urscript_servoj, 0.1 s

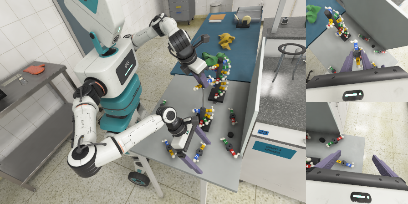R joints 91 60 -96 113 -122 72 69, 552 -292 112, 52 -9 -85, -17 -99 0, 128. L joints 117 -12 -97 54 -84 103 107, 527 -34 295, 29 29 -91, 71 -71 0, 29. Torso joints 383. Base. Camera 575 -639 780, -34 65 -68, 94 29 -20
servoj([1.5802, 1.0418, -1.6691, 1.9778, -2.1247, 1.2547, 1.2128]) # right
rq_move(1) # right
servoj([2.0497, -0.2102, -1.6948, 0.9509, -1.4623, 1.8058, 1.8743]) # left
rq_move(198) # left
set_torso([0.383])
set_base([0.000, 0.000, 0.0000])

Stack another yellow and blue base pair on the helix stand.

servoj([2.0183, -0.1932, -1.7107, 1.0091, -1.4744, 1.7753, 1.9173]) # left
rq_move(215) # left
